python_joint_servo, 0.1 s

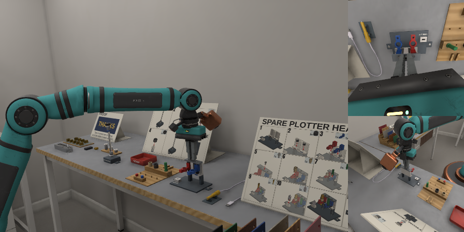R joints 10 21 75 0 84 -37, 858 -146 117, 0 0 -100, -45 89 0, 8. Camera 286 -1141 491, 45 88 -18, 88 -46 -8
arm.servo_j([0.181, 0.369, 1.307, -0.003, 1.463, -0.651])
arm.gripper.move(0.008)

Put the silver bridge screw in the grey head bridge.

arm.servo_j([0.181, 0.369, 1.312, -0.002, 1.458, -0.651])
arm.gripper.move(0.000)
